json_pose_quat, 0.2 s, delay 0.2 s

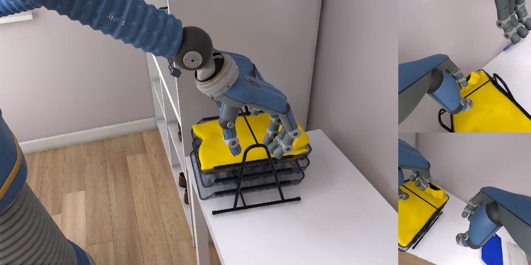R 850 -449 350, -1 0 -100, 100 0 -1, 61, tips 27 31 198, 37 118 199, 7 118 199, -22 118 194. L 906 -210 291, 20 -2 -98, -96 19 -20, 46, tips 27 -39 198, 37 -110 200, 7 -110 200, -22 -112 194. Camera 570 -1142 920, 17 80 -58, 97 -25 -6
{"right": {"position": [0.850, -0.449, 0.350], "rotation": [0.004, -0.708, -0.706, 0.001], "gripper": 0.061, "thumb": [0.027, 0.031, 0.198], "index": [0.037, 0.118, 0.199], "middle": [0.007, 0.118, 0.199], "ring": [-0.022, 0.118, 0.194]}, "left": {"position": [0.906, -0.210, 0.291], "rotation": [0.073, -0.633, 0.767, -0.071], "gripper": 0.046, "thumb": [0.027, -0.039, 0.198], "index": [0.037, -0.110, 0.200], "middle": [0.007, -0.110, 0.200], "ring": [-0.022, -0.112, 0.194]}}

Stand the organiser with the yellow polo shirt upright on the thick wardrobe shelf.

{"right": {"position": [0.849, -0.447, 0.352], "gripper": 0.060, "ring": [-0.022, 0.119, 0.193]}, "left": {"position": [0.907, -0.209, 0.291], "rotation": [0.073, -0.634, 0.767, -0.071], "thumb": [0.027, -0.038, 0.198], "index": [0.037, -0.111, 0.200], "middle": [0.007, -0.111, 0.200]}}
